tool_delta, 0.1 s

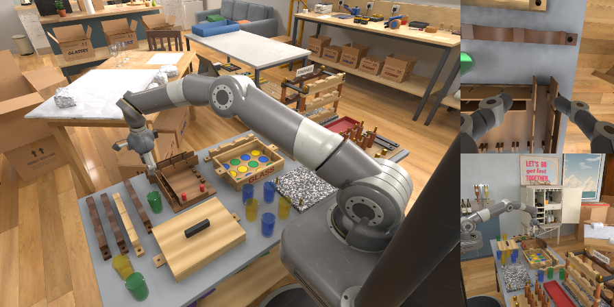R -360 666 790, -7 99 7, -56 -10 82, 57, tips 0 -47 176, 30 125 157, 0 34 178, -30 124 157. Base. Camera 784, -2 62 79, 100 3 0

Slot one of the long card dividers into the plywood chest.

R496501513499498501479t500512500i500501500m500488500r500501499 B500500500
